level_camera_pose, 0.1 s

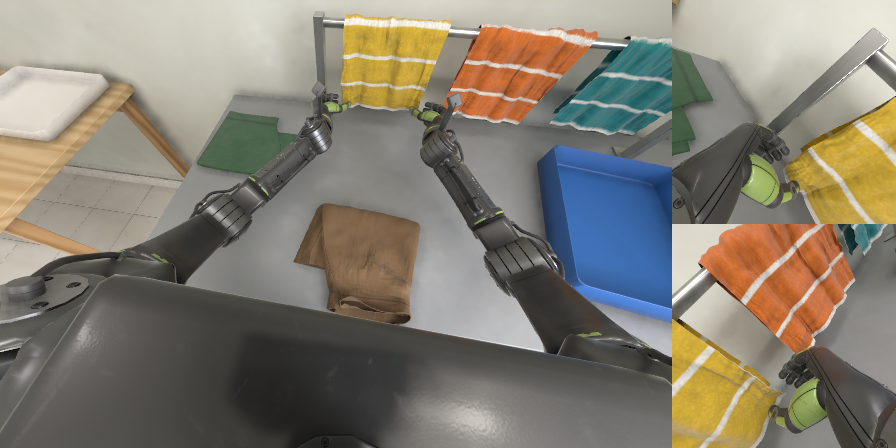R 252 439 621, -43 21 88, 90 16 40, 40, tips 14 19 124, 21 74 125, 4 74 126, -13 74 122, -28 76 110. L 15 445 663, 70 22 68, 71 -14 -69, 39, tips 14 -20 125, 21 -74 125, 4 -74 125, -12 -75 122, -28 -77 109. Base. Head 10 62. Camera 565, 0 88 47, 100 0 0
R563610405457521588590516540040t500500500i500500500m500500500r500500500l500500500 L504611416570522568571486431039t500500500i500500500m500500500r500500500l500500500 B500500500 E500500

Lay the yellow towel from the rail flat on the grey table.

R563610407457521588590516540040i500499500 L504612417570522568571486431039r500501500
